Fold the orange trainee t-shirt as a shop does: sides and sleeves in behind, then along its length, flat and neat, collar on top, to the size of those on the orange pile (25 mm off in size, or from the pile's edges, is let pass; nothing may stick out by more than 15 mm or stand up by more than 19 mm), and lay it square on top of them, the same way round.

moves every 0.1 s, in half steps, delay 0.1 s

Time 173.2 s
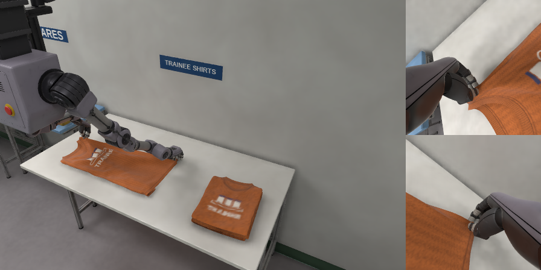C532 R460765609514595527543470585000t516544622i522559625m505559625r489554622l470555610e406673528 L310754648489597479456476414000t515457622i521442625m505443625r489447622l471447609e284683562

hold
hold
hold
hold
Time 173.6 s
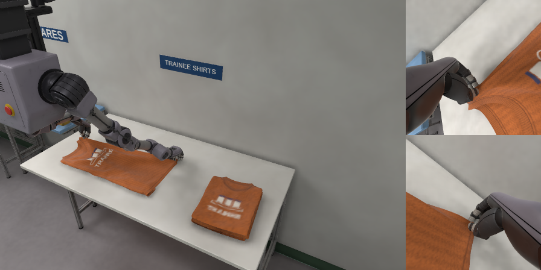C532 R460765609514595527543470585000t516544622i522559625m505559625r489554622l470555610e406673528 L310754648489597478456476414000t515457622i521442625m505443625r489447622l471447609e284683562

hold
R501500502501500502500t502521490
R501500502499502503500t501512495i499489496m500494498r500502500l500502500
R502498504t500496501i500499499m500501499r499507500l498507500
R502496505t499490503i500501500m500501500r499506500l499505500
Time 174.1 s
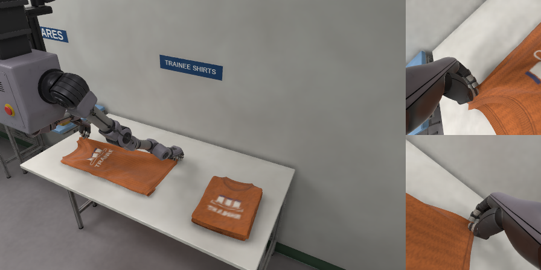C532 R460765609513596526544471585001t516543622i521559625m505559625r488556622l470557610e406672529 L310754648489597478456476414000t515457622i521442625m505443625r489447622l471447609e284683562

R502496505t499485503i500505501m500504500r499508500l499505500
R502496504t499489502i500503501m500502501r500502500
R499494503t500493500i500505500m500504500r500504500l499505500
R499492503498500501500t500500499i500500499m500501500r500501500l500502500
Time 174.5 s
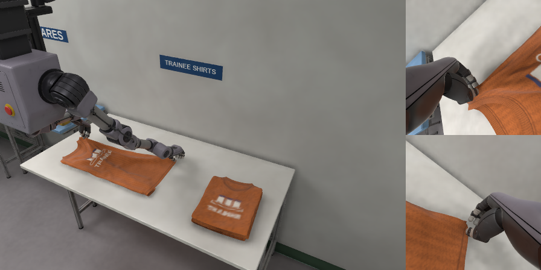C532 R461764610513596526544471585018t515530625i522562625m505562625r488562622l469562610e406672530 L310754648489597478456476414000t515457622i521442625m505443625r489447622l471447609e284683562

R499490503496500502500t500498500i500503500m500503500r500504500l499504500
R500486504495500502500t500499500r500502500
R499480503493500503500t500495500i500505500m500505500r500505500l499505500
R499476498493500503500t500498500i500502500m500501500r500501500l500501500
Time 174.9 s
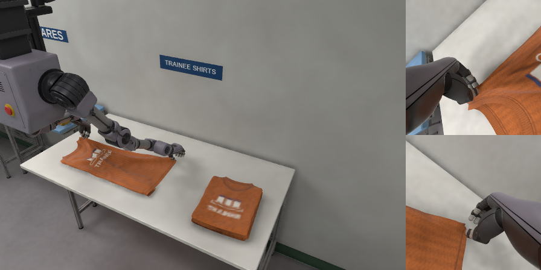C532 R460761611511597522544475586023t515528624i522566625m505566625r488566622l468567610e405674527 L310754648489597478456476414000t515457622i521442625m505443625r489447622l471447609e284683562

R496474491491500504500t500496500i500504500m500504500r500504500l499504500
R492472488487500506500t500498500i500502500m500501500r500501500l500502500
R491474484487500506500t500495500i500505500m500505500r500505500l499505500
R488478479488500508500t500499500i500501500m500501500r500501500l500501500
